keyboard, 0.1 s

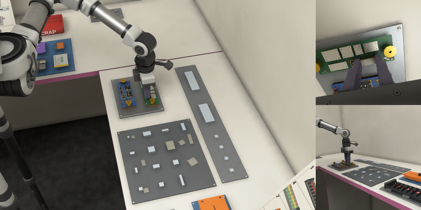R -48 982 995, 0 100 0, 24 0 -97, 27. Base. Camera 1018, 0 73 69, 100 0 0

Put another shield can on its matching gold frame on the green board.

> f1 x27
